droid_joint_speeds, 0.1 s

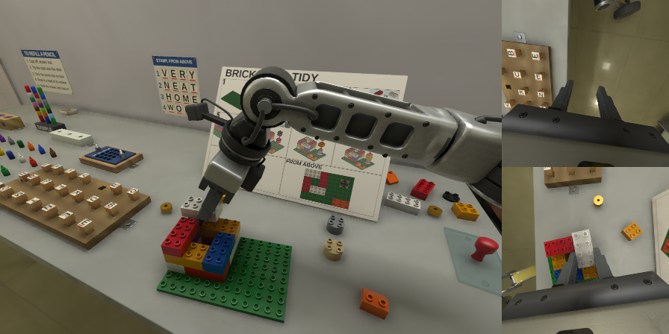R joints 94 18 -79 96 -86 74 3, 433 69 86, 11 44 -89, 97 -24 0, 30. L joints 128 81 -104 112 -75 110 -86, 340 380 122, 0 0 -100, -87 50 0, 44. Torso joints 217. Base. Head 0 30. Camera 131 0 335, 87 0 -50, 0 -100 0

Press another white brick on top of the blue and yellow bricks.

[-0.05, 0.02, -0.04, 0.05, -0.06, -0.05, 0.02, 1.00, 0.00, 0.00, 0.00, 0.00, 0.00, 0.00, 0.00, 0.60, 0.000, 0.000, 0.000, 0.00, 0.00, 0.00]
